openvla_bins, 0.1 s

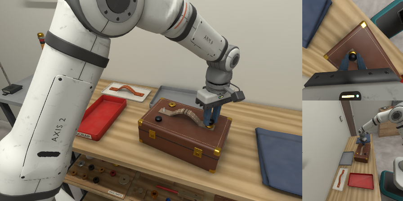R 201 67 640, 2 84 54, -91 24 -35, 23. Camera 1355, -1 -83 -56

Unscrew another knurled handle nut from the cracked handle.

128 128 128 128 94 106 1
